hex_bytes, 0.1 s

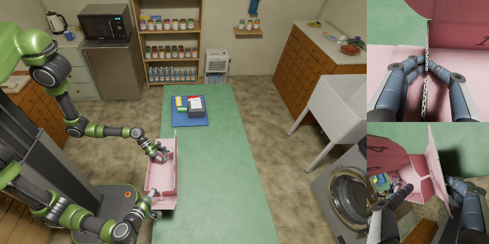R -141 902 313, 28 82 50, -19 56 -81, 59, tips 0 -38 145, 12 37 147, -12 39 147. L -109 1003 617, 76 64 -1, -1 0 -100, 0, tips 0 5 144, 12 -9 145, -12 -7 148. Base. Camera 1870, -1 74 67, 100 1 0

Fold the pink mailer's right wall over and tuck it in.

7D573F81E7B97F37EB8AE8008008008008008008007F27F5800800800800800800FFF800800800800800800800800800800800800
